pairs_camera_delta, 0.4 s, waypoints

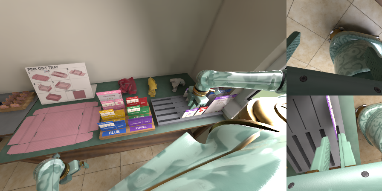R 288 65 586, -1 67 74, 18 73 -66, 16. L -383 441 542, 0 67 74, 85 -39 35, 110. Base. Head -32 48. Camera 1434, 0 -67 -74

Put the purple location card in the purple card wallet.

R: position x=+34 y=+2 z=+11 rotation rx=+0.1 ry=+0.2 rz=-0.2 | L: position x=+0 y=+0 z=+0 | base forward=+0 left=+0 turn_left=+0.0
